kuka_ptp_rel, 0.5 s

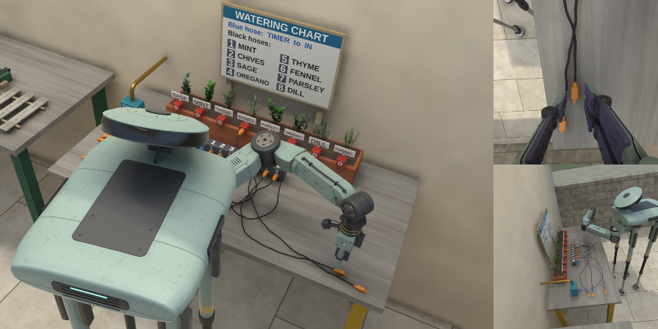R joints 32 105 85 95 -105 -94 -25, 309 -515 71, 1 1 -100, 97 -23 1, 26. Torso joints 592. Base. Camera -701 -386 1320, 72 14 -67, 25 -97 6

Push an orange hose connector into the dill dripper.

PTP_REL {A1 0.31, A2 -0.42, A3 0.24, A4 0.07, A5 0.37, A6 0.21, A7 0.51}
